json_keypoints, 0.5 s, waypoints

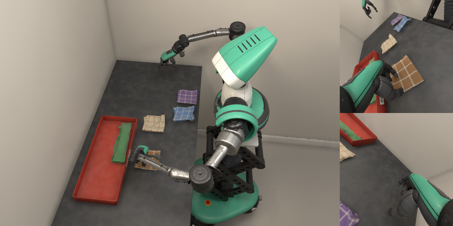R 429 -384 1018, 0 1 -100, 98 17 0, 47, tips 15 4 124, 15 89 125, 6 43 74, -10 40 66, -21 39 59. L 466 258 906, 0 2 -100, -1 100 2, 20, tips 15 -23 124, 15 -72 125, 6 -43 74, -10 -40 66, -22 -39 59. Base. Camera 229 1108 2229, 8 -67 -74, -99 -12 0
{"right": {"points": [429.3, -385.4, 1138.3, 396.5, -390.2, 1018.2, 462.1, -378.6, 1018.4], "thumb": [15.1, 4.5, 124.4], "index": [14.8, 88.9, 125.3], "middle": [6.5, 43.3, 74.4], "ring": [-9.8, 40.1, 66.1], "little": [-21.1, 39.2, 59.3]}, "left": {"points": [466.4, 255.0, 1025.9, 466.0, 277.8, 906.4, 466.5, 237.7, 905.4], "thumb": [15.2, -22.5, 124.5], "index": [15.3, -72.0, 125.4], "middle": [6.0, -43.3, 74.3], "ring": [-10.0, -40.1, 66.3], "little": [-21.6, -39.4, 59.1]}, "base": [0.0, 0.0, 0.000]}

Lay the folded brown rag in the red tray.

{"right": {"points": [420.9, -424.1, 1139.7, 387.9, -428.8, 1019.6, 453.8, -417.2, 1019.7], "thumb": [15.1, 4.7, 124.3], "index": [14.8, 89.1, 125.2], "middle": [6.4, 42.9, 73.6], "ring": [-9.9, 40.1, 65.6], "little": [-20.9, 39.2, 59.3]}, "left": {"points": [465.3, 254.7, 1012.2, 465.2, 277.2, 892.6, 465.0, 237.3, 891.8], "thumb": [15.1, -22.7, 124.5], "index": [15.2, -71.5, 125.4], "middle": [5.9, -44.1, 74.1], "ring": [-10.0, -40.1, 66.4], "little": [-21.0, -39.5, 58.4]}}
